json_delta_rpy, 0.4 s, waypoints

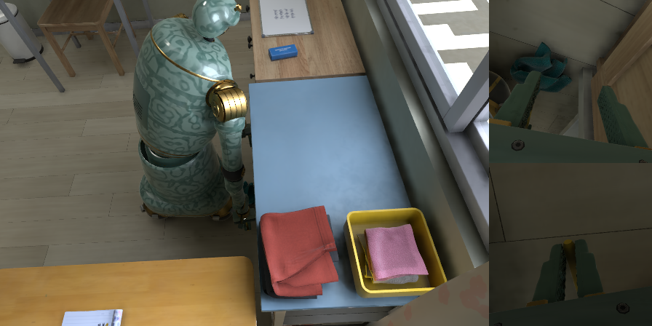R 172 -344 78, 0 -25 -97, -94 32 -8, 12. L 356 38 210, -6 -38 -92, 96 -27 4, 60. Base. Camera -56 -975 1695, 20 51 -83, 89 -45 -6

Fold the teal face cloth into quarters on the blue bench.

{"right": {"position": {"x": 12.3, "y": 25.4, "z": -2.6}, "rotation": {"roll": 0.1, "pitch": 0.1, "yaw": 0.1}, "grip": 0.00}}
